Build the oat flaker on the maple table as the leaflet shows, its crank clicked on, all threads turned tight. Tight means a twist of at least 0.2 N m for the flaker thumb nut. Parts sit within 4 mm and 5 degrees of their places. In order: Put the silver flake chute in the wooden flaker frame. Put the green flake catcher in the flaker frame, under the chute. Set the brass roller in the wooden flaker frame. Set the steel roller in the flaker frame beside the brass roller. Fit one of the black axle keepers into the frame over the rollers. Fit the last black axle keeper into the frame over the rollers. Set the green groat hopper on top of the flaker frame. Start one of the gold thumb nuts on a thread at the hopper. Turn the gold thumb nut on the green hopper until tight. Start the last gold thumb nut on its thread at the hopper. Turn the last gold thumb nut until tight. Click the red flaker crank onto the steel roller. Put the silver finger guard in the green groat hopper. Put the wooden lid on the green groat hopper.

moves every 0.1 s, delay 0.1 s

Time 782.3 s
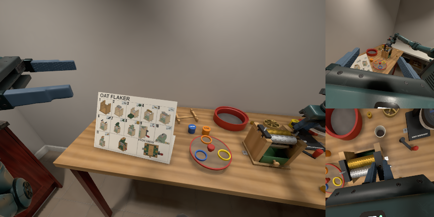C534 R643592346505594534599500485019e622559256 L453521307590507543542512410110e398592279

hold
R500501500
hold
hold
R501505500
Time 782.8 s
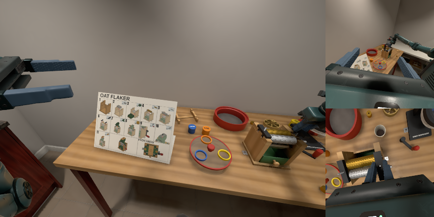C534 R643593346505594534599500485019e623559256 L453521307590507543542512410110e398592279

R501510500
R500511500
R500509500
R500508500
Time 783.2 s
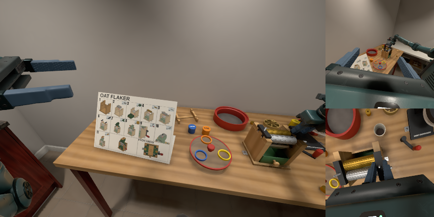C534 R643597346505594534599500485019e622561255 L453521307590507543542512410110e398592279

R499507500
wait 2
R500502500
hold
R500502500500500500517
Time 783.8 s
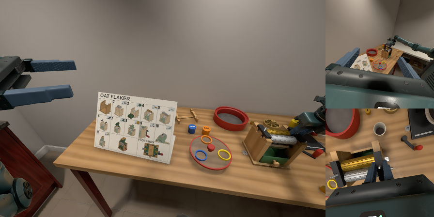C534 R643599346505594534599500485019e623562255 L453521307590507543542512410110e398592279

hold
hold
hold
R500498500
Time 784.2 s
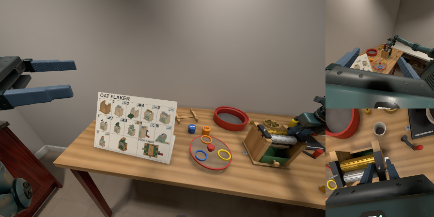C534 R643599346505594534599500485036e622562255 L453521307590507543542512410110e398592279

R500489498
R500478497
R499468497
R497461498
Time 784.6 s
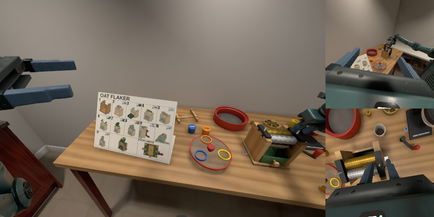C534 R643595345506594534599500485036e623560254 L453521307590507543542512410110e398592279

R487460499500496501500
R474464498501492501490
R460474497502488501500
R450484495503486502500
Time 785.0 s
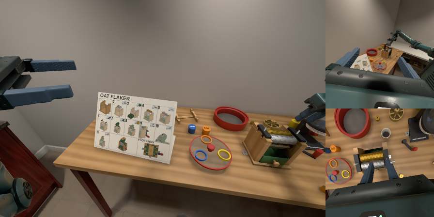C534 R635576344502593536600500493029e624555255 L453521307590507543542512410110e398592279

R445491495503485502500
R444492496503484502500
R443493497503484503500
R443495499502484503500
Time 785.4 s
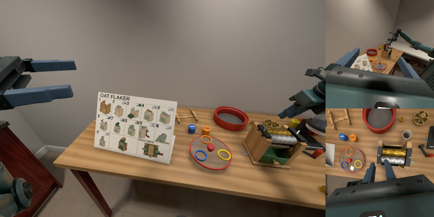C534 R610571341491591540599502517026e624556253 L453521307590507543542512410110e398592279

R443496502502484502500
R443497504502484502500
R443499506501484502500
R444500507501485502500
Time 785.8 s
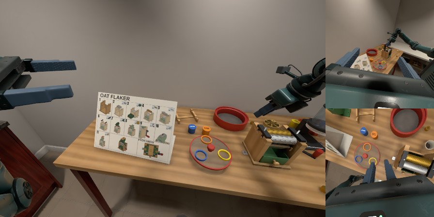C534 R585570342479590539591504540026e621558259 L453521307590507543542512410110e398592279

R447501508501486503500
R451501507501486502500
R462501505501489501500
R475501503500493501500
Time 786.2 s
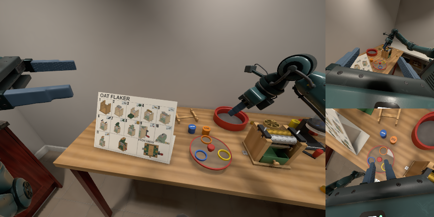C534 R562570345469589534580506559026e613560270 L453521307590507543542512410110e398592279

R488500502500497501500
hold
hold
hold
hold
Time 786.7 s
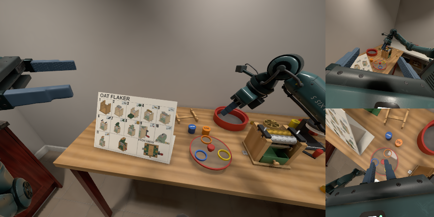C534 R558570346466588533578506563026e610561273 L453521307590507543542512410110e398592279

B501500500
B507500500
B519500500
B533500499
B545499499
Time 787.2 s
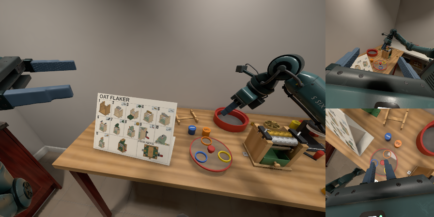C533 R558570346466588533578506562026e610561274 L453521307590507543542512410110e398592280

B553499499
B558499499
B560500499
B557500499
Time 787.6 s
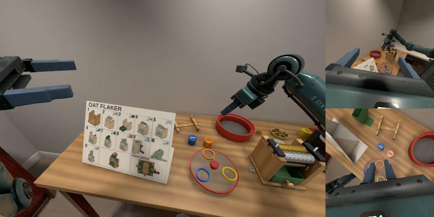C534 R558570346466588533578506562026e610561273 L453521307590507543542512410110e398592280

B553500499
B545499499
B534499500
B521500500
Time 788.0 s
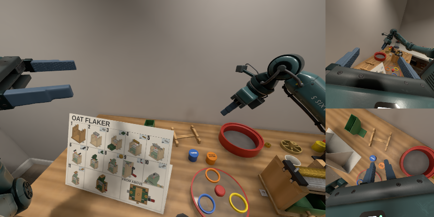C534 R558571346466588533578507562026e610561272 L453521307590507543542512410110e398592279

B508500500
hold
hold
hold
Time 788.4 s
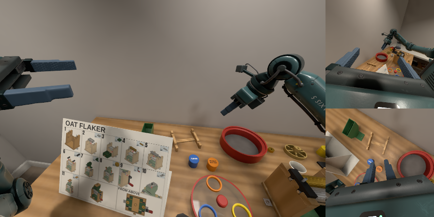C534 R558570346466588533578506562026e610561272 L453521307590507543542512410110e398592279

R500501501
hold
hold
R491504506501498501500
